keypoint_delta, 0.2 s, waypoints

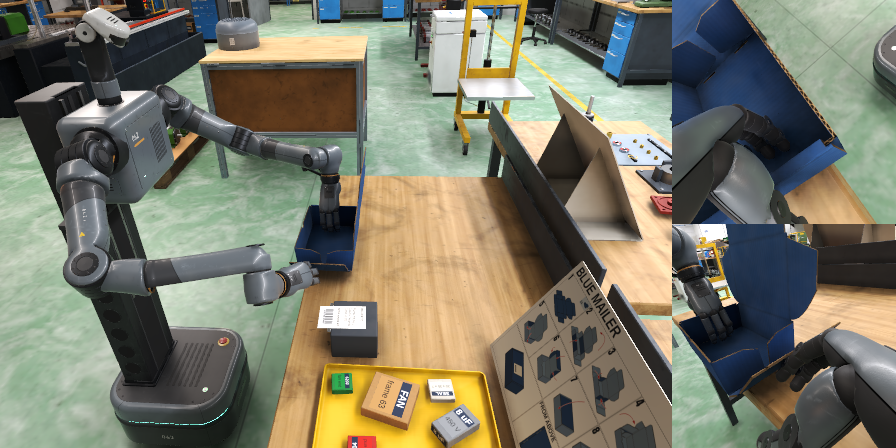R -144 757 946, -23 71 67, 91 -8 40, 53, tips 17 12 124, 27 82 125, 6 82 124, -16 82 121. L -52 808 1329, 9 93 36, 7 -36 93, 78, tips 17 2 124, 28 -91 125, 6 -95 124, -17 -95 121. Base. Camera 843, -2 53 85, 100 4 0

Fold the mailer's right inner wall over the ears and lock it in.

R513485517494516472494512492t500500500i500500500m500500500r500500500 L501513501499492510499501502t500500500i501489499m500499500r500500501
